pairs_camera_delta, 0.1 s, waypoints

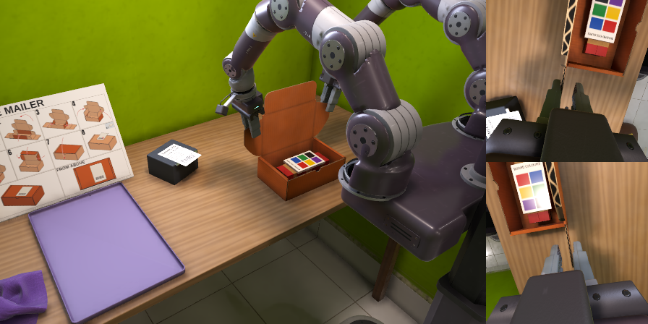R 273 -182 1358, -23 88 42, -56 -48 68, 21. L 28 -93 1218, 18 71 68, 55 49 -67, 21. Base. Camera 790, 2 -83 -56

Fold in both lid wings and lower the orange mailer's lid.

R: position x=+0 y=+0 z=+1 rotation rx=-0.4 ry=-0.2 rz=-0.3 grip=-4 | L: position x=-1 y=+0 z=+0 rotation rx=+0.2 ry=-0.1 rz=+0.1 grip=-3 | base forward=+0 left=+0 turn_left=+0.0
